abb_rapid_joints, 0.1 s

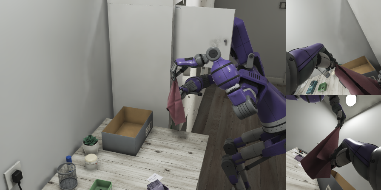R joints 103 -4 -74 90 -162 16 -135, 470 349 202, 23 82 -53, 14 51 85, 0, tips 13 40 124, 22 49 125, 5 51 127, -13 47 122. L joints 52 94 37 107 80 -84 26, 458 459 402, 43 9 -90, -88 -19 -44, 0, tips 13 -50 123, 23 -51 126, 4 -47 125, -13 -46 122. Torso joints 258. Camera 165 1802 947, 29 -86 -43, -95 -32 -1
T_ROB_R: MoveAbsJ [102.8,-3.7,-73.8,89.8,-162.4,16.2,-134.8], vmax, fine, tool0;
T_ROB_R: g_MoveTo 0.0;
T_ROB_R: Set_thumb [13.1,40.5,124.4];
T_ROB_R: Set_index [22.2,48.7,125.2];
T_ROB_R: Set_middle [4.6,50.9,126.9];
T_ROB_R: Set_ring [-12.6,47.2,122.0];
T_ROB_L: MoveAbsJ [52.3,93.5,37.4,106.7,79.6,-83.7,26.3], vmax, fine, tool0;
T_ROB_L: g_MoveTo 0.0;
T_ROB_L: Set_thumb [13.5,-49.7,123.4];
T_ROB_L: Set_index [23.1,-51.0,125.9];
T_ROB_L: Set_middle [4.0,-47.5,125.5];
T_ROB_L: Set_ring [-12.5,-46.5,122.0];
Set_torso [257.7];

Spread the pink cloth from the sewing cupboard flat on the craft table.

T_ROB_R: MoveAbsJ [102.6,-3.1,-74.3,89.9,-162.1,15.4,-134.9], vmax, fine, tool0;
T_ROB_R: Set_thumb [19.6,77.1,104.5];
T_ROB_R: Set_index [17.8,26.8,113.8];
T_ROB_R: Set_middle [5.0,35.7,118.6];
T_ROB_R: Set_ring [-12.5,47.4,121.8];
T_ROB_L: MoveAbsJ [52.3,93.6,37.4,106.7,79.5,-83.7,26.3], vmax, fine, tool0;
T_ROB_L: Set_thumb [20.2,-82.3,104.4];
T_ROB_L: Set_index [18.0,-26.7,113.8];
T_ROB_L: Set_middle [4.9,-36.4,119.0];
T_ROB_L: Set_ring [-12.5,-47.3,121.9];
